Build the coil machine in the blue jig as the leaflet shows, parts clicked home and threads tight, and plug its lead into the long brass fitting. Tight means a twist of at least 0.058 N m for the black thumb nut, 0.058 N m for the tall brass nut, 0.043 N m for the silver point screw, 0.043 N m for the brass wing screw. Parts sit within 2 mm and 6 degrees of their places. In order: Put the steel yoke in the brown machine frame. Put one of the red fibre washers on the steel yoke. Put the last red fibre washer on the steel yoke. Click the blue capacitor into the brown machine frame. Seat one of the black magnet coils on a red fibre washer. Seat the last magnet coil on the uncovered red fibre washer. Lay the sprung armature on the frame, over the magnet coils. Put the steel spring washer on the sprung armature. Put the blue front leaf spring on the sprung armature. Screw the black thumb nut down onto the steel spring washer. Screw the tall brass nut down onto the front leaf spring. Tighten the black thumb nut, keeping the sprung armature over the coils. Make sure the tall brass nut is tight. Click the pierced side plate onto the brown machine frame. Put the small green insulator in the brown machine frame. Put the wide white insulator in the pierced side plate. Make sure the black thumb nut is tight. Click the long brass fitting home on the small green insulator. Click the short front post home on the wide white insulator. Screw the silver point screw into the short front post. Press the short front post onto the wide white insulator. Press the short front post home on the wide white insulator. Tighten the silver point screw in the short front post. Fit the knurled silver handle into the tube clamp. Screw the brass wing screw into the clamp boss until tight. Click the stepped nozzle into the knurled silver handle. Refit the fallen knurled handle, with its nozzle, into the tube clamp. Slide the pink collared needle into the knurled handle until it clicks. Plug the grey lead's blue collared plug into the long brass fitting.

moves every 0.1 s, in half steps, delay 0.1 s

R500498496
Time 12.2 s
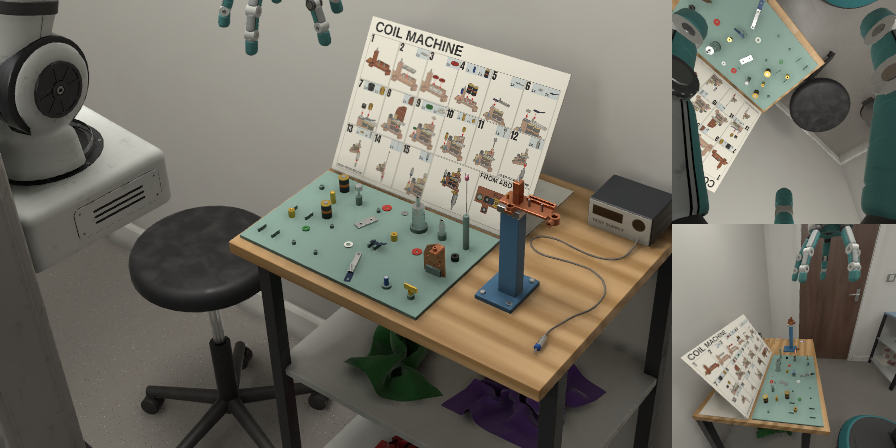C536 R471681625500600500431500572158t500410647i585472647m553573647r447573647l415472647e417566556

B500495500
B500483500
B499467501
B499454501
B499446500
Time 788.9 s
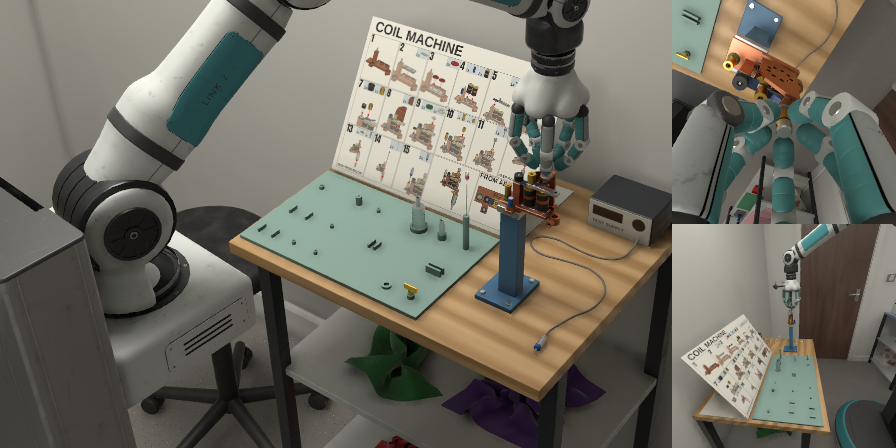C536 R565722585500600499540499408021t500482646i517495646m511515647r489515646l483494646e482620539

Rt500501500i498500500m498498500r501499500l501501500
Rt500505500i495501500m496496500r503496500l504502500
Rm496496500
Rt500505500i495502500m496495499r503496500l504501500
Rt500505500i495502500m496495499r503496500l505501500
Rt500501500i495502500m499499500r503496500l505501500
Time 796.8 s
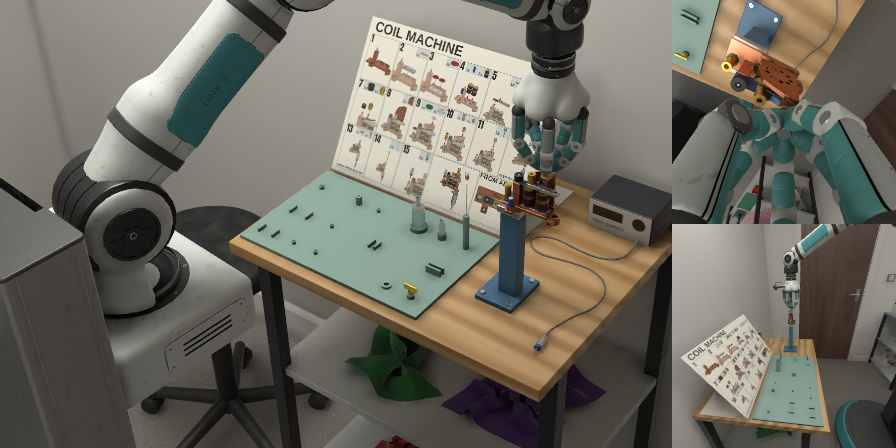C536 R565723584500600499540499408006t500490645i510497645m506509646r493509646l489496645e483621539

R498494498
hold
R500496498
hold
hold
hold
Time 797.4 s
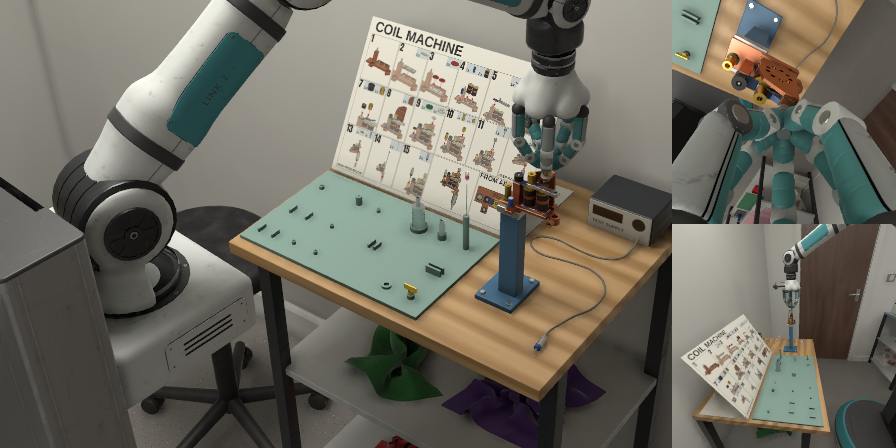C536 R565723584500600499540499408006t500490645i510496645m506509646r493509646l489496645e482620539

R498494498
R498490498
R498486498
R500486498
R500488498
R498490498
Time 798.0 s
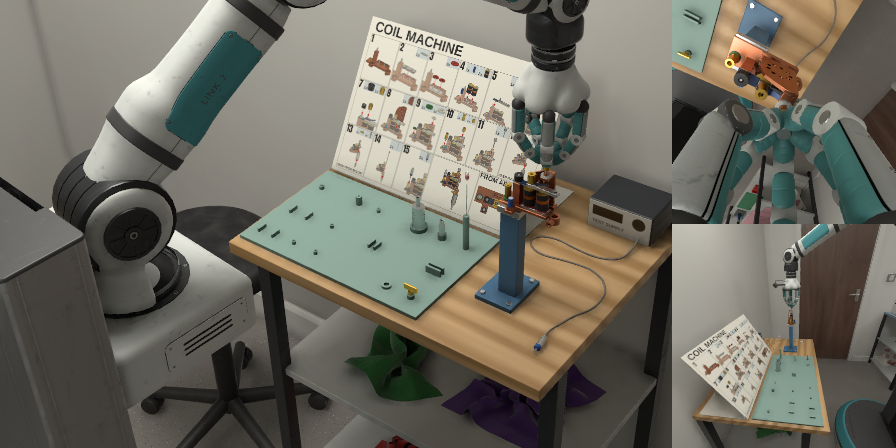C536 R565720584500600499540499408006t500489645i510497645m506509646r493509646l489496645e482620539

hold
hold
hold
hold
hold
R500502498
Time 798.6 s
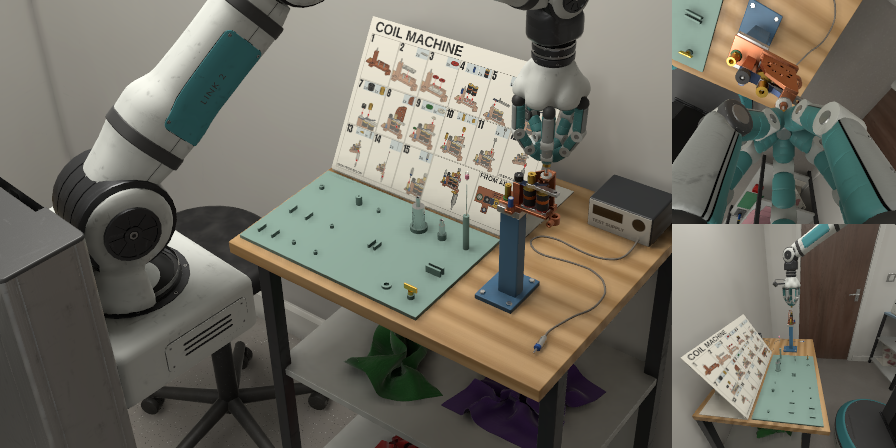C536 R565719584500600499540499408006t500490645i510496645m506509646r493509646l489496645e481619539

R500506498
R498508498
R498508498
R498506498
R498506498
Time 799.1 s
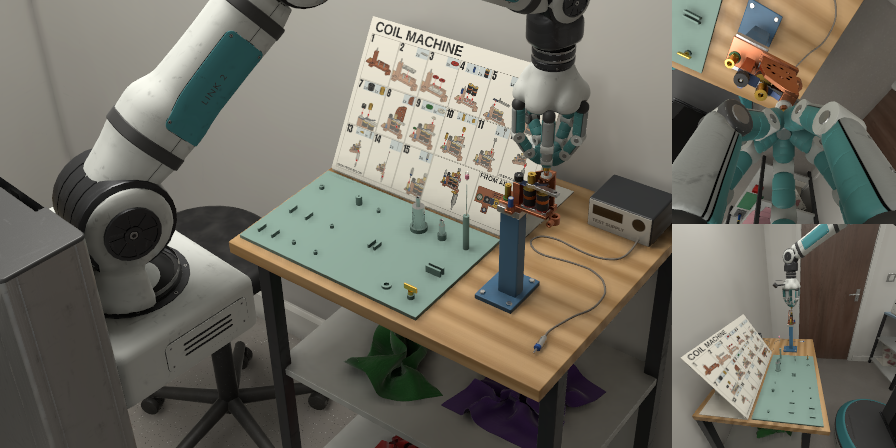C536 R565721584500600499540499408006t500490645i510496645m506509646r493509646l489496645e482620539

R498506498
R500504498
hold
hold
R498498498
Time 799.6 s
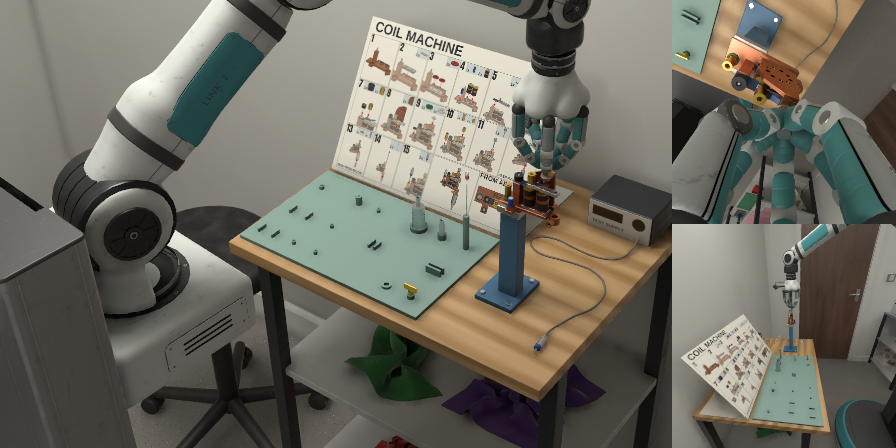C536 R565723584500600499540499408006t500489645i510496645m506509646r493509646l489496645e482621539

hold
hold
R498500498
R498502498
Rt500524482i467511470m480471470
R500500498
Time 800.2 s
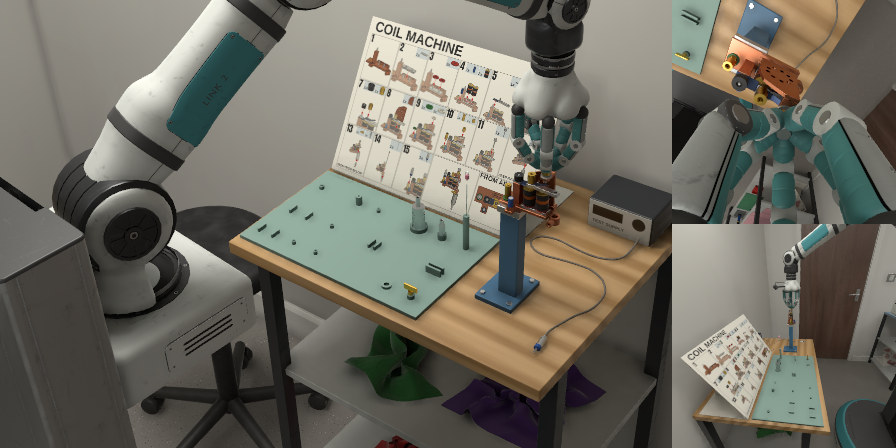C536 R565723584500600499540499408006t500490645i510496645m506509646r493509646l489496645e482621539

hold
hold
R498502498
R498504498
hold
R500504498
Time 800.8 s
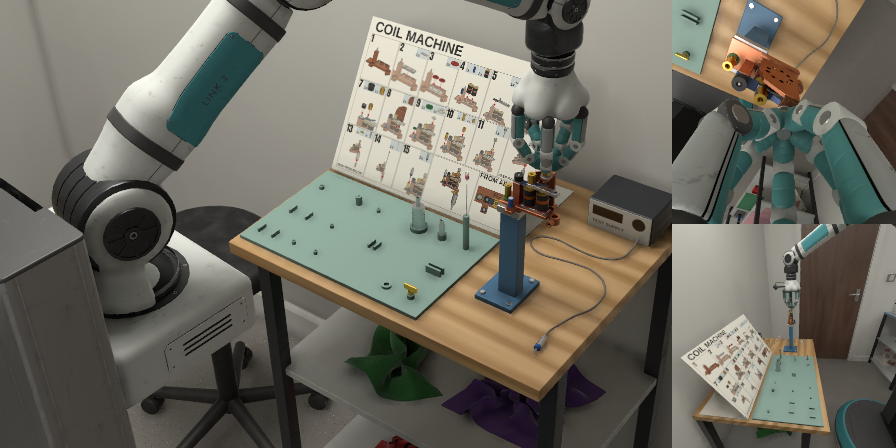C536 R565723584500600499540499408006t500490645i510497645m506509646r493509646l489496645e483621539

hold
hold
R500506498
R500508498
R498510498
